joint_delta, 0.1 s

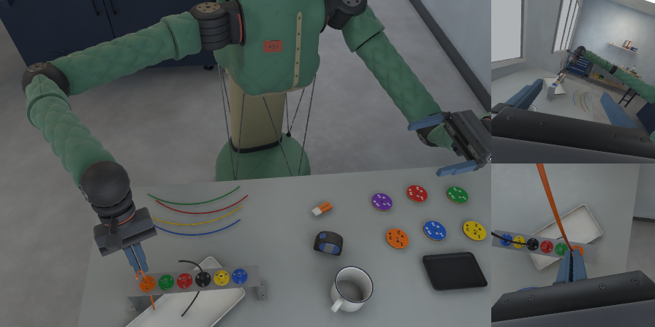R joints 97 72 -85 95 -94 75 -166, 838 -565 183, 44 8 -89, 18 -98 1, 3. L joints 58 22 -20 95 -69 74 -31, 820 65 356, -3 -100 -7, -100 3 8, 110. Torso joints 548. Camera 1207 -437 942, -60 17 -78, 27 96 0

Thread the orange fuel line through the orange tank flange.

R476524502526487438506503 L500500500499500500499500
